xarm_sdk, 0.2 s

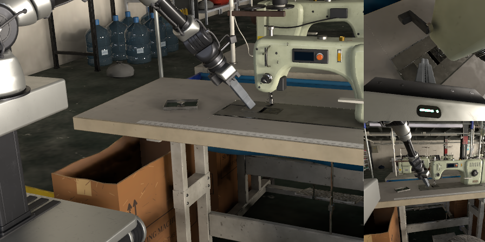R 362 696 779, 42 42 -81, 71 -70 0, 0. Camera 1083 -986 1299, -48 83 -30, 87 48 -6
arm.set_servo_cartesian([362.2, 696.0, 778.7, -179.9, -36.3, 45.1])
arm.set_gripper_position(0)

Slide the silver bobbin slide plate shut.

arm.set_servo_cartesian([378.3, 695.8, 775.8, -179.9, -36.2, 45.0])
arm.set_gripper_position(33)
